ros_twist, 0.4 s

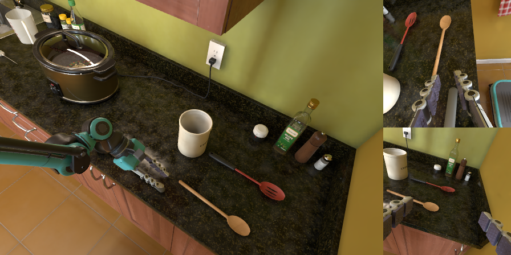R 400 -353 242, 92 10 -38, 12 -99 2, 116. L 540 10 104, 21 -67 -71, -97 -23 -7, 29. Camera 275 -199 793, 57 27 -77, 54 -84 10

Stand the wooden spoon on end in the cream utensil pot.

right_twist: {linear: {x: 0.000, y: -0.001, z: 0.000}, angular: {x: 0.00, y: 0.00, z: 0.00}}
right_gripper: {position: 0.116}
left_twist: {linear: {x: 0.089, y: -0.175, z: -0.061}, angular: {x: 0.36, y: 0.04, z: -0.42}}
left_gripper: {position: 0.029}
